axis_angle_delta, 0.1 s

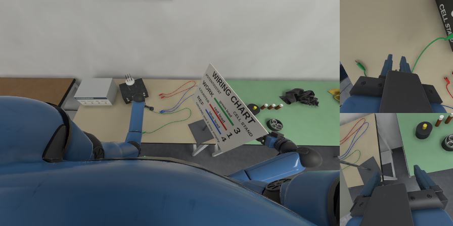R 412 -442 255, 65 17 -74, 17 -98 -7, 94. L 478 344 75, 3 20 -98, 99 -14 1, 24. Base. Camera 95 14 882, 47 11 -87, 22 -98 0

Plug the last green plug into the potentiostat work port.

right position: 0.0 0.0 0.0
left position: -5.1 -2.2 -0.4; rotation: -0.04 0.02 1.00 16.6
base: 0.0 0.0 0.0
